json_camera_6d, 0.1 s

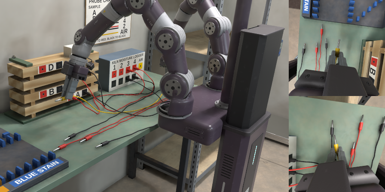R 135 -103 1870, 2 79 61, 95 17 -25, 13. L -292 -3 1314, -31 95 7, -76 -29 59, 13. Base. Camera 651, 7 -93 -37
{"right": {"position": [0.135, -0.103, 1.870], "rotation": [0.306, -0.584, 0.752, 0.952, 0.172, -0.254], "gripper": 0.013}, "left": {"position": [-0.292, -0.003, 1.314], "rotation": [-0.574, -0.131, -0.808, -0.757, -0.290, 0.585], "gripper": 0.013}, "base": [0.000, 0.000, 0.000]}

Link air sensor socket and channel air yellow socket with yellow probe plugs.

{"right": {"position": [0.127, -0.112, 1.871], "rotation": [0.176, -0.589, 0.789, 0.984, 0.124, -0.126], "gripper": 0.000}, "left": {"position": [-0.289, -0.035, 1.312], "rotation": [-0.687, -0.181, -0.703, -0.633, -0.325, 0.702], "gripper": 0.000}, "base": [0.000, 0.000, 0.000]}
